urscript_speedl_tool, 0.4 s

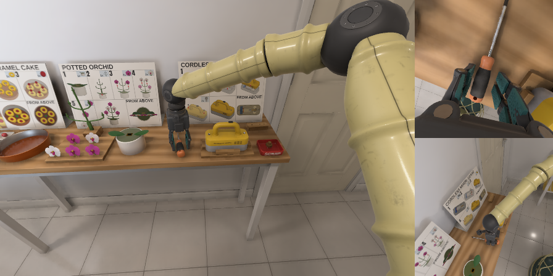R -114 480 583, -1 100 0, 98 1 22, 47. Camera 515, 0 61 79, 100 0 0

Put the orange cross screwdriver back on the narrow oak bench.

speedl(in_tool([0.001, -0.004, -0.185, 0.00, 0.00, 0.00]), a=5)
rq_move(148)
